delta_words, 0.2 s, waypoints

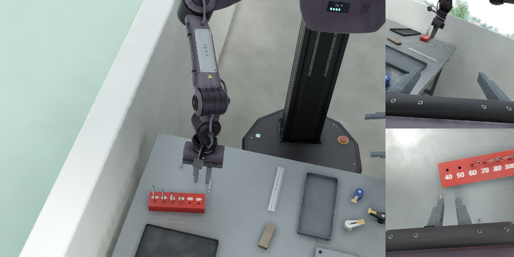R 35 1379 943, -4 99 -16, -99 -1 13, 22. L 535 1326 1062, -99 11 2, 0 -25 97, 110. Camera 1437, 1 77 63, 100 -1 0

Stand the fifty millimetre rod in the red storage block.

R right 14 down 6 away 1 tipaway 10 ccw 1 tipright 2 L right 0 tipaway 0
